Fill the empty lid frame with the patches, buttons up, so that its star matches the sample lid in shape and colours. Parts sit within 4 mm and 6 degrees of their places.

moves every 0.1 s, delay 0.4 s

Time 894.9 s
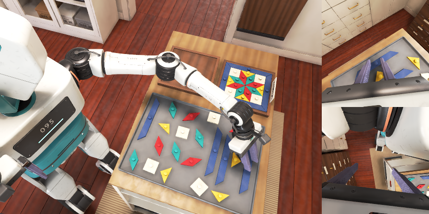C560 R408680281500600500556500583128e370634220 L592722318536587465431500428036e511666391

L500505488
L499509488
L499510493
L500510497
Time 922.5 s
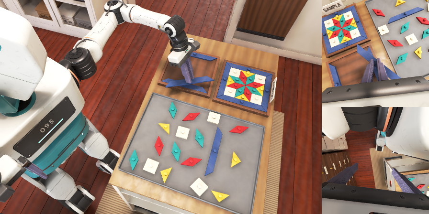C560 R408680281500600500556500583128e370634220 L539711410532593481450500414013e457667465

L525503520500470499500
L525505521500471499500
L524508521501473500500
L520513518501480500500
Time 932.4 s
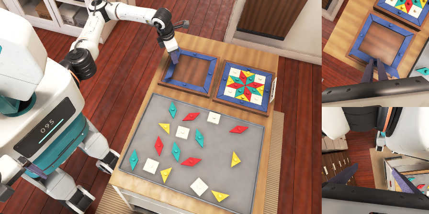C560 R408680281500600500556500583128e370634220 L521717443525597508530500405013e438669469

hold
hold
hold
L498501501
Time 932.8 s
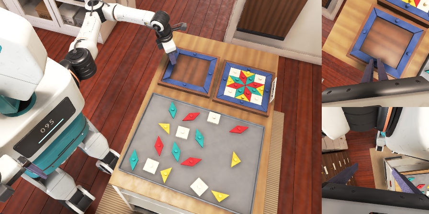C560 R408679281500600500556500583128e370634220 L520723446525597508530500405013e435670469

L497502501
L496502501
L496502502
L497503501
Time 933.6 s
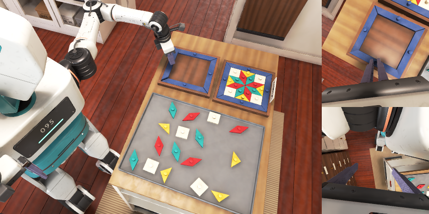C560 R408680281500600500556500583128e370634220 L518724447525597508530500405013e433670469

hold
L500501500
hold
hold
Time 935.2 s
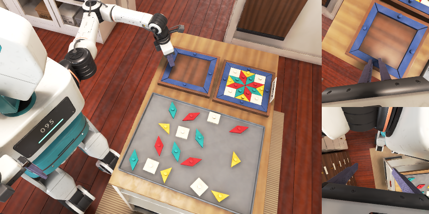C560 R408680281500600500556500583128e370634220 L518726447525597508531500405022e432670469

L506490454500508500500e531498497
L507494450499509500500e535498495
L506496449499509500500
L506497449500509500500
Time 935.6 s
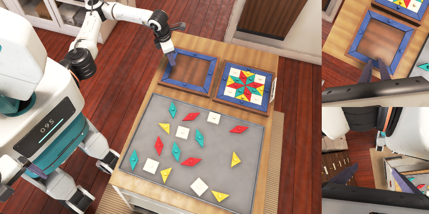C560 R408680281500600500556500583128e370634220 L519717439525596507525500403032e436668469

L506498449500510500500
L506499449499510500500
L506500449499509500500
L507501449500509500500
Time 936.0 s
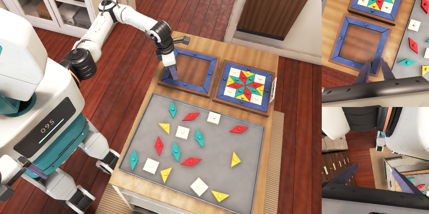C560 R408680281500600500556500583128e370634220 L522714417526596503512500401036e451667467

L507502449500509500500
L506503449499509500500
L506504450499509500500e534496470
L506505451499508500500e532494467
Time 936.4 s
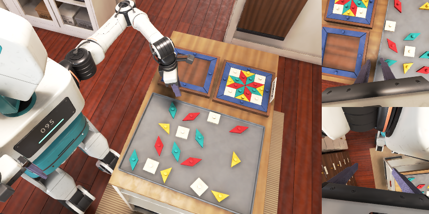C560 R408680281500600500556500583128e370634220 L525714394526597500497500400036e469664460

L506507453499507500500
L505510461499506499500
L504512471500504499500
L502513483500502500500
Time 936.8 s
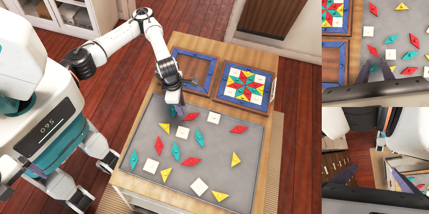C560 R408679281500600500556500583128e370634220 L527716371525597496484500401036e487663447

L501511493499501500500
L500507499
hold
hold
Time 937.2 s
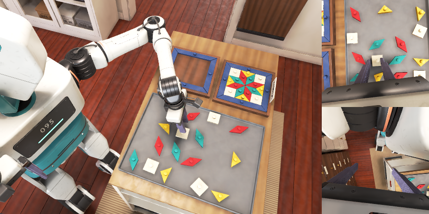C560 R408680281500600500556500583128e370634220 L529720355525597495476501403036e498662434

hold
L500506500
L500512500
L500513500
L500511500
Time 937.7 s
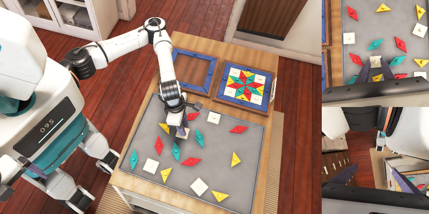C560 R408680281500600500556500583128e370634220 L529723355525597494476500403036e499663433

L500506500
hold
hold
L500500500500500500472
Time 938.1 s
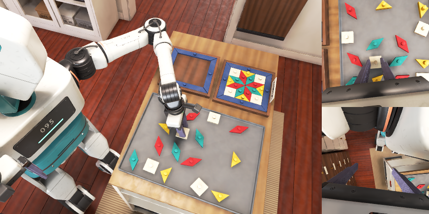C560 R408680281500600500556500583128e370634220 L529727354525597494476500403036e499664433

hold
hold
hold
hold
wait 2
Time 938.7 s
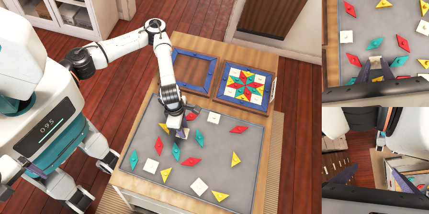C560 R408680281500600500556500583128e370634220 L530728355525597494476500403036e499665433

L500500500500500500495
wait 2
L500492500
L500483501
L499475508
L498471518
L497475532
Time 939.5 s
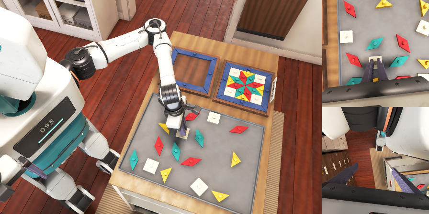C560 R408680281500600500556500583128e370634220 L530728355525597494476500403013e499665433

L497483543
L496489549
L496492550
L496495550
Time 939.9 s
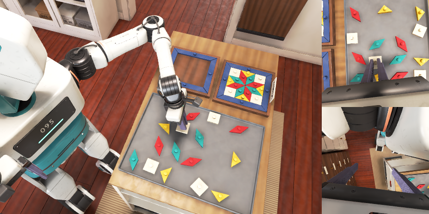C560 R408680281500600500556500583128e370634220 L529718358525597493476500403013e497662436

L495497550501501500500
Re499500500 L495499550e459508524
L496500550e459510520
L496502551e460508516
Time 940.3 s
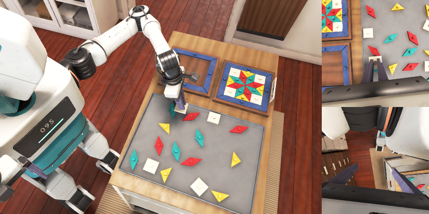C560 R408680281500600500556500583128e370634220 L527712379525596493476499403013e482663452

L496505551e460506513
L496507549e462506510
L496510545e466505507
L497515533e475504504
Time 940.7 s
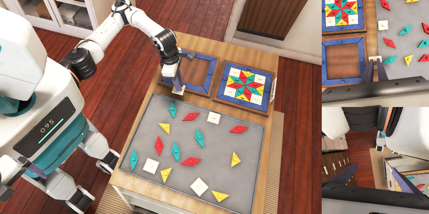C560 R408680281500600500556500583128e370634220 L525711402526596493475500403013e463666463

L498519520e484503502
L499518509
L500513503500500500500
L500507500
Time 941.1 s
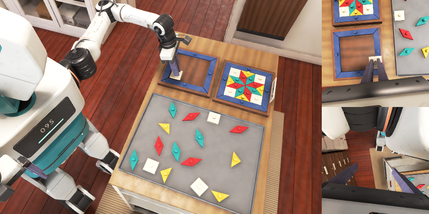C560 R408680281500600500556500583128e370634220 L523715423525596493475500403013e445668468

hold
hold
hold
L500501500
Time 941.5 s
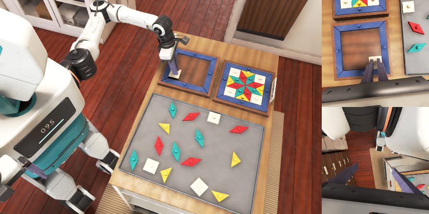C560 R408680281500600500556500583128e370634220 L523722429525597493475500403013e441669468

L500503500
L500504500
L500505500
L500505499
L498504499
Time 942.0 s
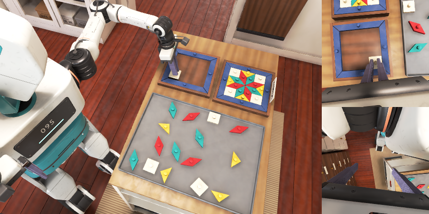C560 R408680281500600500556500583128e370634220 L523723429525597493475500403013e440669468

L498504499
L498503499
L499502499
L500501500
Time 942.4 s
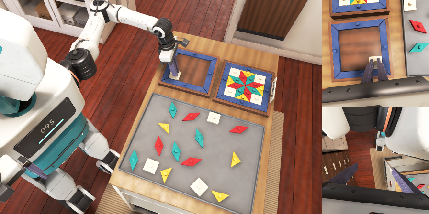C560 R408680281500600500556500583128e370634220 L523725429525597493475500403013e440669469

hold
hold
L500501500500500500510
L500501500500500500509
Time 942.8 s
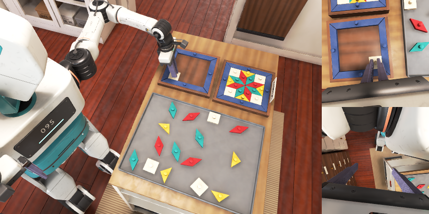C560 R408680281500600500556500583128e370634220 L522726428525596494475500403013e439669469

hold
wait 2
L500500500
L500495500
L500487500
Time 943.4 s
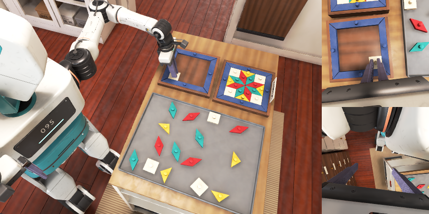C560 R408680281500600500556500583128e370634220 L522726428525597493475500403018e439669469

L501482494500500500514
L503481480
L506483466e530499495
L508488456e539498492
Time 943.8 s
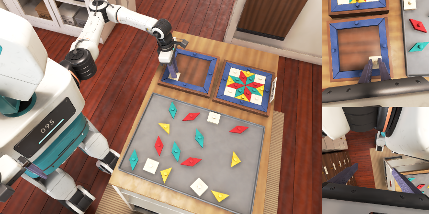C560 R408680281500600500556500583128e370634220 L522725428525597493475500403022e439669469

L508492451
L507495449
L508496448
L508497448
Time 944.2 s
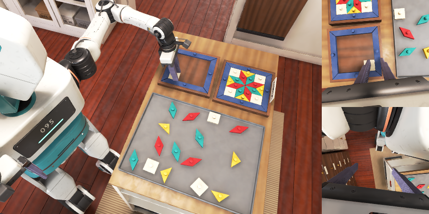C560 R408679281500600500556500583128e370634220 L524717417525597493475500403036e447668468

L509498449
L509498449
L508499448
L508499448
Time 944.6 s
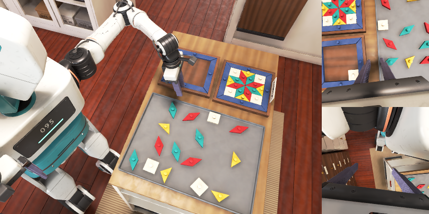C560 R408680281500600500556500583128e370634220 L527715394525597494475500403036e467665461

L508499449
L508500449e530493459
L508501448
L509500448
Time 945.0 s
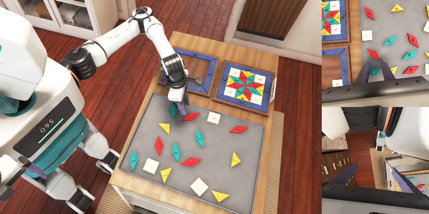C560 R408680281500600500556500583128e370634220 L531714371525597494475500403036e487662447

L508502449
L508502449
L508503449500499499500
L508504449
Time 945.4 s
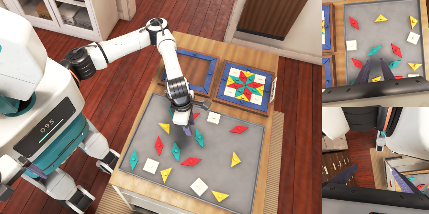C560 R408680281500600500556500583128e370634220 L535714348525597494475500403036e501660428

L508505449
L509506450
L508508454
L507510462
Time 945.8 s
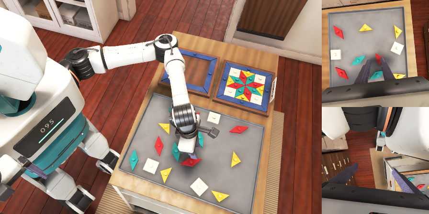C560 R408680281500600500556500583128e370634220 L538715325525597495476501403036e509659405

L505511474
L503511487
L502509496
L501505500
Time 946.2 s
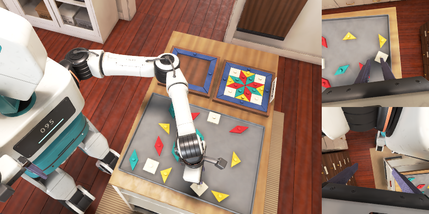C560 R408680281500600500556500583128e370634220 L542718304525597495476501403036e510659383

hold
hold
L500506500
L500512500
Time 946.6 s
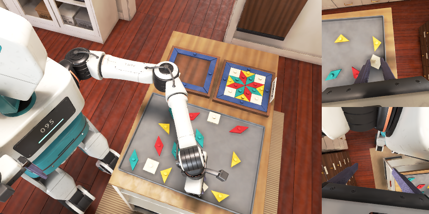C560 R408680281500600500556500583128e370634220 L543723298525597494476500403036e509662375

L500514500
L500511501
L500506501
L500502500
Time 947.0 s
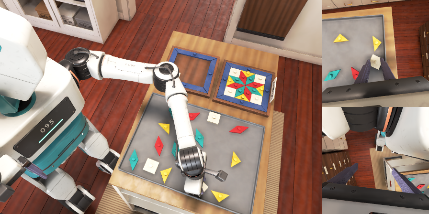C560 R408680281500600500556500583128e370634220 L543725298525597494476500403036e509662376

hold
L500500500500500500472
hold
hold
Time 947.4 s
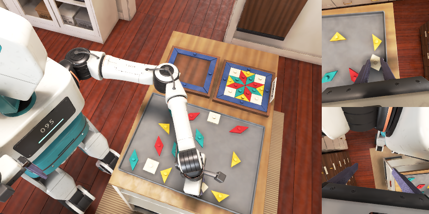C560 R408680281500600500556500583128e370634220 L543729299525597494476500403036e509664376

hold
hold
hold
hold
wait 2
